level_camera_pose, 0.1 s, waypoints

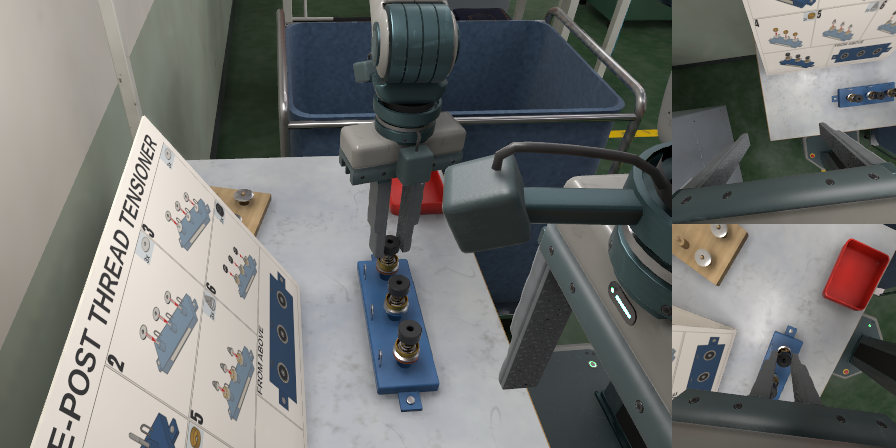R 80 477 515, 0 100 0, 95 0 31, 25. L 136 310 142, 0 100 0, -10 0 99, 128. Base. Camera 555, 2 66 75, 100 -2 0
R520619379500600500595500531025 L534577286500600500490500599128 B500500500

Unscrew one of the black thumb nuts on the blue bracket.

R520619379500600500556500583000 L534577286500600500489500599128
